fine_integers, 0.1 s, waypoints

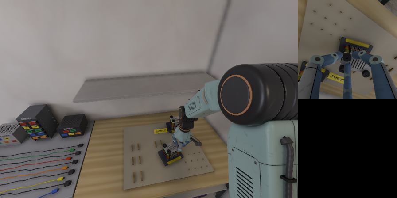R 429 -51 124, 1 0 -100, -1 100 0, 28, tips 0 -22 147, 19 11 147, -19 11 146. Base. Camera 56 195 734, 81 -14 -56, -17 -99 0
42883,-5107,12436,-166,31337,33,2787,0,-2231,14666,1899,1050,14693,-1857,1141,14630,0,0,0

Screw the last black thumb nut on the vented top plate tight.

42861,-5131,11974,-14647,27629,-45,2739,0,-2190,14664,1951,1022,14690,-1791,1116,14617,67,-52,4
